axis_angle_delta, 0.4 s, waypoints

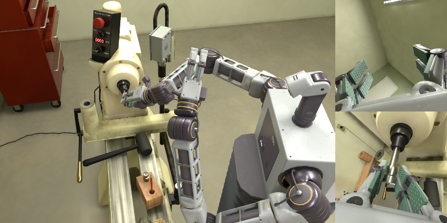R 672 -224 347, 69 -42 -59, -70 -19 -69, 28. L 398 -59 689, -15 -83 53, -5 54 84, 98. Camera 445 748 1232, 4 -72 -70, -100 -6 1

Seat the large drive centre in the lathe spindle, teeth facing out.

right position: 1.3 -4.8 0.0; rotation: 0.86 -0.08 0.50 0.5; gripper: 0.0
left position: 0.2 -0.5 0.0; rotation: -0.42 0.30 -0.86 0.1
